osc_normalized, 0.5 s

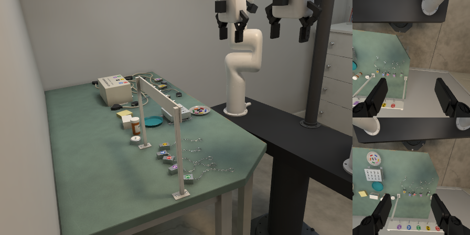R 333 -57 398, 0 0 -100, 5 100 0, 77. L 341 191 424, 0 0 -100, 0 100 0, 89. Camera 1025 739 569, -45 -79 -41, -85 52 -7

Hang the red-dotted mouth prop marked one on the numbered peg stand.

[0.346, 0.170, -0.598, 0.004, 0.002, -0.222, -0.44, 0.000, 0.000, 0.000, 0.000, 0.000, 0.000, -1.00]
